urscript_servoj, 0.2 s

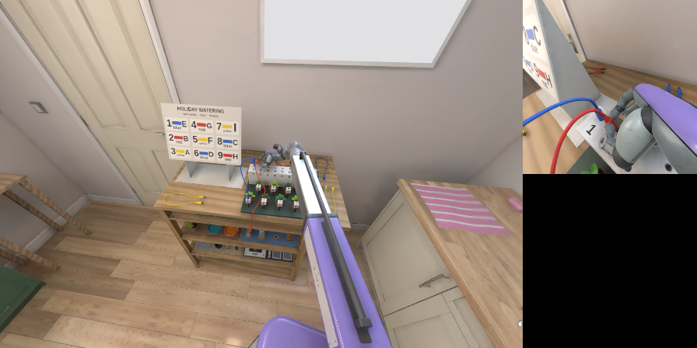R joints -20 89 296 49 -69 -6, 764 450 1040, -50 54 -67, 81 57 -14, 0, tips 18 38 103, 19 59 103, 7 32 69, -8 29 63, -17 31 56. Torso joints 700. Base. Head 18 43. Camera 35 198 1686, 70 23 -68, 31 -95 0
servoj([-0.3512, 1.5454, 0.296, 0.8561, -1.1980, -0.1084])
rq_move(255)
set_thumb([0.018, 0.038, 0.103])
set_index([0.019, 0.059, 0.103])
set_middle([0.007, 0.032, 0.069])
set_ring([-0.008, 0.029, 0.063])
set_little([-0.017, 0.031, 0.056])
set_torso([0.700])
set_base([0.000, 0.000, 0.0000])
set_head([0.3201, 0.7437])

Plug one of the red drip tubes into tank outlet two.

servoj([-0.3457, 1.5442, 0.297, 0.8564, -1.2020, -0.1111])
rq_move(254)
set_thumb([0.020, 0.053, 0.093])
set_index([0.022, 0.046, 0.095])
set_middle([0.007, 0.032, 0.070])
set_ring([-0.009, 0.029, 0.062])
set_little([-0.016, 0.031, 0.057])
set_base([0.000, 0.000, -0.0001])
